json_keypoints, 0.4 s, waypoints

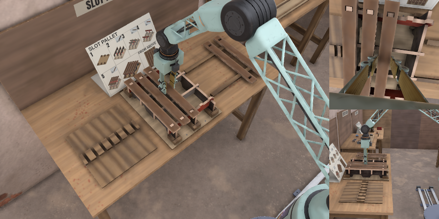R 927 -9 931, 0 0 -100, -1 -100 0, 44. Base. Camera 185 649 2171, 43 -37 -83, -64 -76 1
{"arm": {"points": [927.4, -8.7, 1051.1, 927.8, 23.0, 931.0, 927.1, -40.9, 931.2]}, "base": [0.0, 0.0, 0.000]}

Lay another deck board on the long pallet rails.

{"arm": {"points": [927.6, -8.7, 1046.0, 928.1, 28.2, 925.9, 927.3, -46.1, 926.1]}, "base": [0.0, 0.1, 0.000]}
